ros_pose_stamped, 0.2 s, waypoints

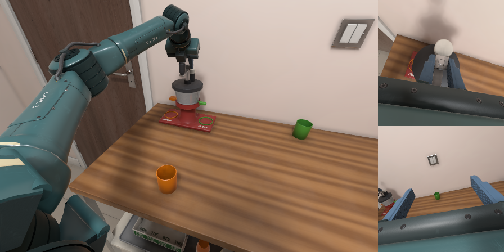R 367 -262 478, 97 24 -7, 24 -97 1, 110. L 685 457 267, 60 23 -77, 35 -94 0, 24. Base. Head 34 34. Camera 102 50 460, 68 47 -56, 57 -82 0
right_pose: {position: {x: 0.3675, y: -0.2620, z: 0.4783}, orientation: {x: -0.725, y: -0.092, z: -0.677, w: 0.081}}
right_gripper: {position: 0.1100}
left_pose: {position: {x: 0.6849, y: 0.4572, z: 0.2667}, orientation: {x: -0.925, y: -0.166, z: -0.336, w: 0.063}}
left_gripper: {position: 0.0236}
base: {forward: 0.0000, left: 0.0000, turn_left: 0.000}
head: {pan: 0.601, tilt: 0.600}

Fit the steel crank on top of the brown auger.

right_pose: {position: {x: 0.3675, y: -0.2620, z: 0.4783}, orientation: {x: -0.725, y: -0.092, z: -0.677, w: 0.082}}
left_pose: {position: {x: 0.6849, y: 0.4572, z: 0.2657}, orientation: {x: -0.925, y: -0.166, z: -0.336, w: 0.063}}
left_gripper: {position: 0.0406}
